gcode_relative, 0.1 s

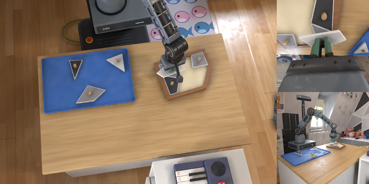R 493 191 87, -1 -1 -100, 19 -98 1, 13. Camera 1092 -88 1420, -36 8 -93, 20 98 1

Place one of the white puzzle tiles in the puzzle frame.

G91 G1 X5.6 Y19.9 Z-0.4 A0.0 B-0.2 C6.8 S0.0
